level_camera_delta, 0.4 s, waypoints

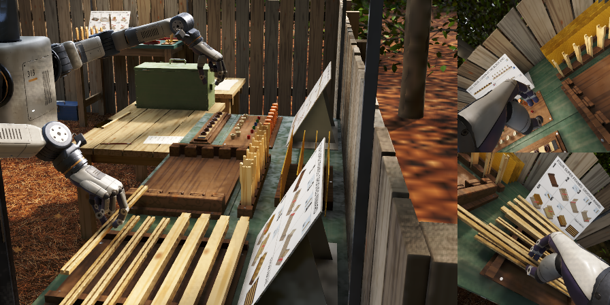R -272 537 1172, 7 100 -2, 98 -7 -17, 14, tips 15 33 124, 23 62 125, 6 61 126, -10 41 57, -21 41 52. L -63 360 1959, 0 100 0, -99 0 17, 29, tips 15 -25 124, 24 -69 125, 6 -69 125, -10 -40 66, -21 -39 60. Base. Camera 603, 0 30 95, 100 0 0

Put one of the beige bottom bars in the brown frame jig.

R540500600500500500486t502521492i499491497m499488495r500502499l500500500 L500500500500500500500t500500500i500501500m500500500r500500499l500500500 B500500500
